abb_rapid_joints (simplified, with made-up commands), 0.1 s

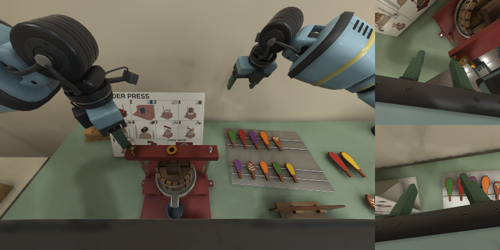R joints 117 39 -78 91 -105 88 47, 616 -210 292, 41 3 -91, 7 -100 0, 80. L joints 120 45 -75 125 -74 103 32, 373 178 284, 0 0 -100, -77 -64 0, 47. Torso joints 441. Base. Head 0 48. Camera 173 0 552, 67 0 -74, 0 -100 0
T_ROB_R: MoveAbsJ [116.8,38.7,-78.2,91.3,-104.6,88.0,47.4], v10, fine, tool0;
T_ROB_R: g_MoveTo 80.0;
T_ROB_L: MoveAbsJ [119.7,45.2,-75.4,125.0,-74.2,103.1,31.8], v10, fine, tool0;
T_ROB_L: g_MoveTo 47.2;
Set_torso [441.3];
Set_base [0.0,0.0,0.0];
Set_head [-0.1,47.9];

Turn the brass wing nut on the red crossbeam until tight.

T_ROB_L: MoveAbsJ [119.6,40.5,-76.1,121.6,-75.5,102.9,32.5], v200, fine, tool0;
T_ROB_L: g_MoveTo 46.9;
Set_base [0.1,0.0,0.0];
